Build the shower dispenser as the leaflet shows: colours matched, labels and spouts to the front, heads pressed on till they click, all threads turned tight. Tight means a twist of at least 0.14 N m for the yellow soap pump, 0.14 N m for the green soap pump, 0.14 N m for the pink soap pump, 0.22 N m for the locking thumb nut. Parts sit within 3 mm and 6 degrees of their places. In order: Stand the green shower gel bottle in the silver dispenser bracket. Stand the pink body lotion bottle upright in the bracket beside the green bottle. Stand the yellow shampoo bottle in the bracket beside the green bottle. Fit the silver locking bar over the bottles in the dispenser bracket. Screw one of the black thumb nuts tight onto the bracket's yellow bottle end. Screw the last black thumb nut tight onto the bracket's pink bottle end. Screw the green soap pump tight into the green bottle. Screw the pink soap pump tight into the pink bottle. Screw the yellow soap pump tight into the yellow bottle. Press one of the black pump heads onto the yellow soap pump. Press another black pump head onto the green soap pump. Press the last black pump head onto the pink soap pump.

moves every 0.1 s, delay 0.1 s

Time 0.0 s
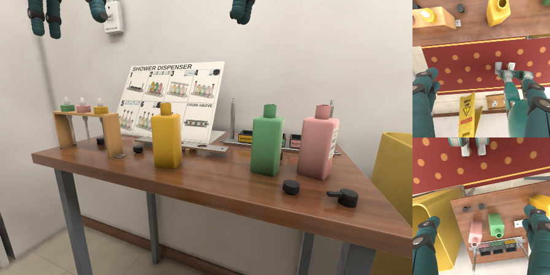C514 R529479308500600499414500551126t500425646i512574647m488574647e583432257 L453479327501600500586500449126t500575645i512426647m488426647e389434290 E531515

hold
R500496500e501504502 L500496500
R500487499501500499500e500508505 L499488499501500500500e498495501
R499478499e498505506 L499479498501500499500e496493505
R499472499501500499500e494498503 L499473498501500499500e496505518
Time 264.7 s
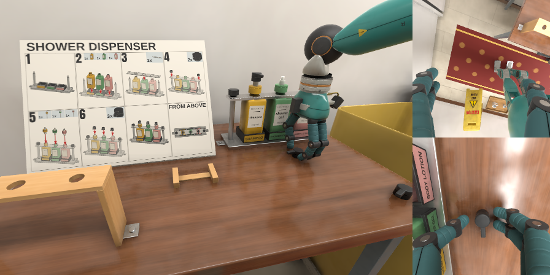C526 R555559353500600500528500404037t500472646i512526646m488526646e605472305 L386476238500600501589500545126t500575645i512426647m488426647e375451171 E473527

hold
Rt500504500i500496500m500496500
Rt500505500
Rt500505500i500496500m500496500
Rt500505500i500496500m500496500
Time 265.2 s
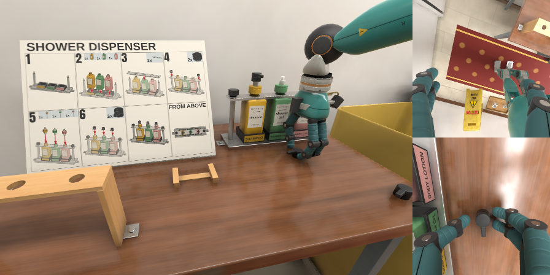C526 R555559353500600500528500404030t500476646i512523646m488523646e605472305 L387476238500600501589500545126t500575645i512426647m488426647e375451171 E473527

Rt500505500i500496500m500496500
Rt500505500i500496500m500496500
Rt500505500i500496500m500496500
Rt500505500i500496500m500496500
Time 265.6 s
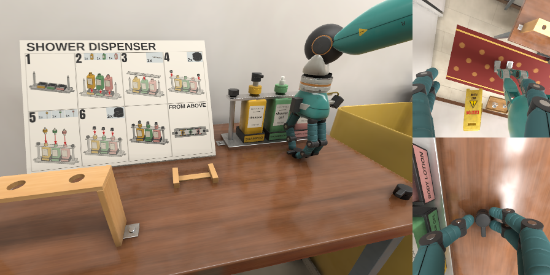C526 R555559353500600500528500404020t500482645i512519646m488519646e605472305 L387476238500600501589500545126t500575645i512426647m488426647e375451171 E473527

Rt500505500i500496500m500496500
Rt500500499i500496500m500501500
Rt500506498i500496499m500496499
Rt500517492i500488495m500487495
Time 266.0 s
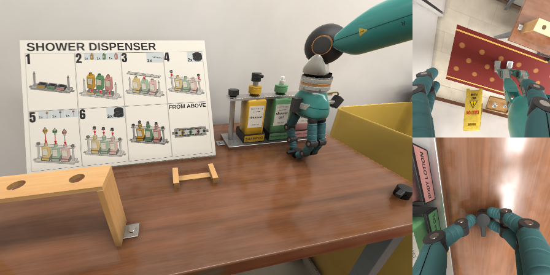C526 R555559353500600500528500404017t500483646i512516647m488518647e605472305 L387476238500600501589500545126t500575645i512426647m488426647e375451171 E473527

Rt500526487i500482492m500480492
Rt500520490i500485494m500484493
R500498500m500483493
R500490500t500519491
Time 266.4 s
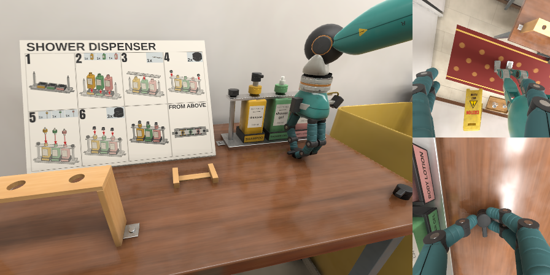C526 R555559353500600500528500404013t500486645i512515646m488517646e605472305 L387476238500600501589499545126t500575645i512426647m488426647e375451171 E473527

R500480500i500485494
R500469500
R500460499500499500500
R500451500500496500500t500521490i500484493m500482493
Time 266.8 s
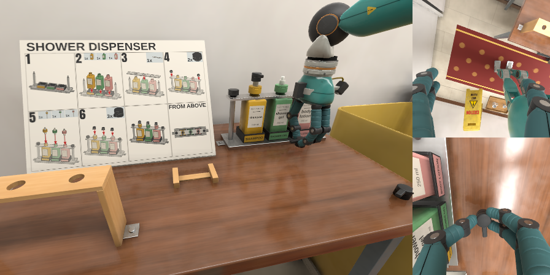C526 R555546353500600500529500404013t500486645i512515646m488517646e607466303 L387476238500600501589500545126t500575645i512426647m488426647e375451171 E473527

R499446501500491500500i500483493
R497446506499480500500m500481492
R495449512499470499500t500523488i500481492m500480491
R493455518500462499500t500526486i500479491m500477490
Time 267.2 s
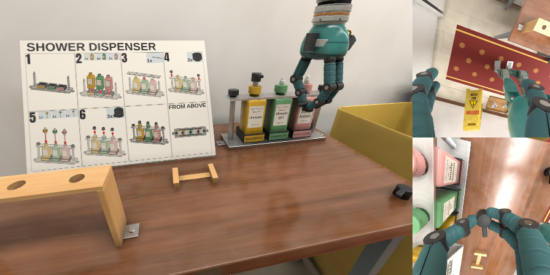C526 R554523356500600500554500416012t500486645i512515646m488517646e607459303 L387476238500600501589500545126t500575645i512426647m488426647e375451171 E473527

R491462522500459500500
R490470525500457500500
R490476526500456500500e474495514
R490482525501457499500
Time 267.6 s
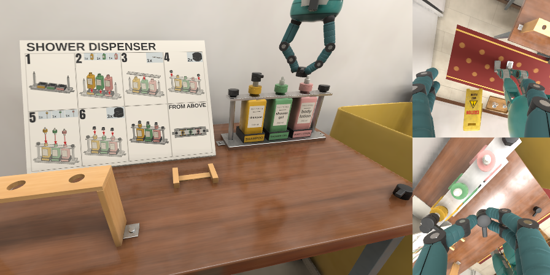C526 R550509367500600499594500465012t500486645i512515646m488516646e597457309 L387476238500600501589500545126t500575645i512426647m488426647e375451171 E473527

R491489522501460499500
R493498517500466500500
R495502513501474500500
R497505508501485500500
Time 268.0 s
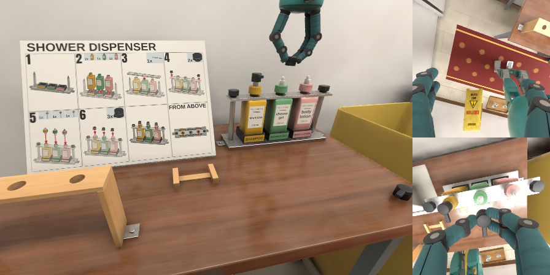C526 R547507374500600499599500515012t500486645i512515646m488516646e588457313 L387476238500600501589500545126t500575645i512426647m488426647e375452171 E473527

R499507504501494500500
R500506501
R500502500
R500500500500500500500
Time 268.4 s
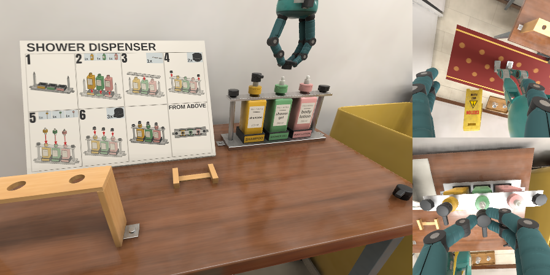C526 R546509375500600500598500520012t500486645i512515646m488516646e588458313 L387476238500600501589500545126t500575645i512426647m488426647e375452171 E473527

hold
R499501501
R499508504500502500500
R498514506500504500500
R499513504500504500500
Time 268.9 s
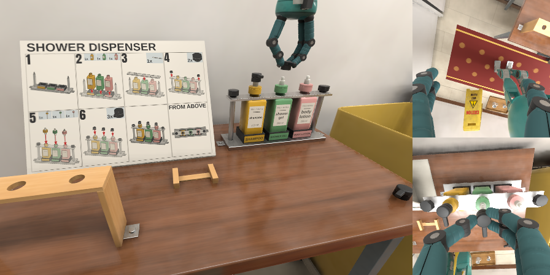C526 R546511376500600500598500518012t500486645i512515646m488516646e586460314 L387476238500600501589500545126t500575645i512426647m488426647e375452171 E473527

R500507501
R500505500
R500506500
R500506500
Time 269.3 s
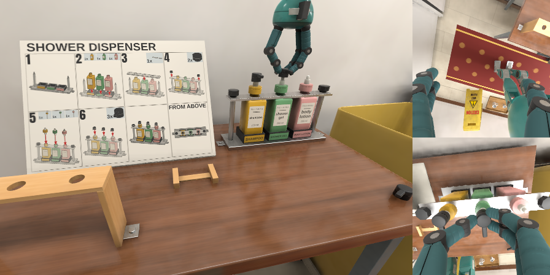C526 R546515377500600500599500516012t500486645i512515646m488516646e586461314 L387476238500600501589500545126t500575645i512426647m488426647e375451171 E473527

R500504500
R500502500
hold
hold
R500504500
